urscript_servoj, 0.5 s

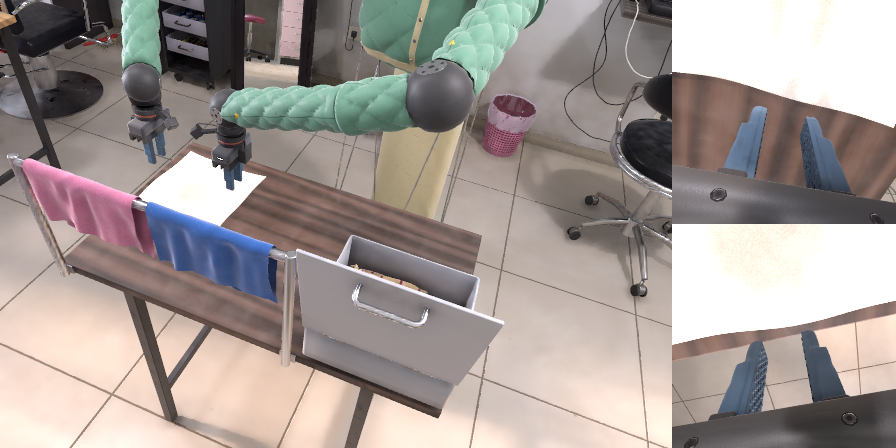R joints 85 57 -113 103 80 -64 -57, 727 -366 847, 0 1 -100, 96 27 0, 30. L joints 84 12 -113 97 80 -67 15, 665 -142 848, 0 0 -100, -96 -28 0, 30. Torso joints 780. Camera 1330 587 1653, -62 -38 -69, -60 80 10
servoj([1.4855, 0.9869, -1.9760, 1.7906, 1.4013, -1.1099, -0.9947]) # right
rq_move(185) # right
servoj([1.4724, 0.2022, -1.9660, 1.6901, 1.4043, -1.1741, 0.2580]) # left
rq_move(185) # left
set_torso([0.780])

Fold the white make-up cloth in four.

servoj([1.4721, 0.9706, -1.9956, 1.7664, 1.3957, -1.0795, -0.9962]) # right
servoj([1.4471, 0.1921, -1.9747, 1.6615, 1.3877, -1.1610, 0.2496]) # left
set_torso([0.779])
